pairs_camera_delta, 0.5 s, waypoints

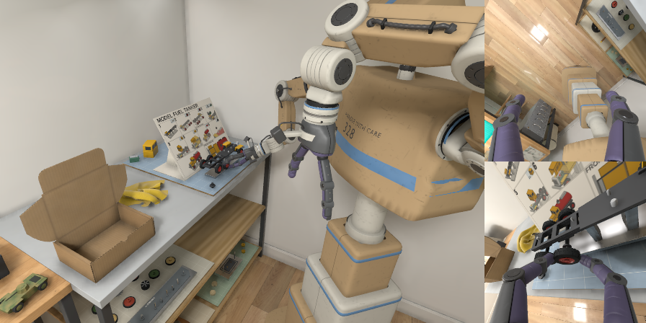R -66 14 1322, -89 39 22, 34 27 90, 38, tips 0 -25 146, 0 30 147. L 131 57 578, -3 89 46, -27 -45 85, 126, tips 0 75 146, 0 -74 147. Base. Camera 690, 3 -89 -46

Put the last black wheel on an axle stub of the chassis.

R: position x=-8 y=-2 z=+3 rotation rx=+0.2 ry=+0.3 rz=-0.4 grip=-16 thumb thumb_x=+0 thumb_y=+8 thumb_z=-2 index index_x=+0 index_y=-11 index_z=-2 | L: position x=+0 y=+0 z=+0 rotation rx=+0.1 ry=+0.0 rz=+0.0 | base forward=+0 left=+1 turn_left=+0.0
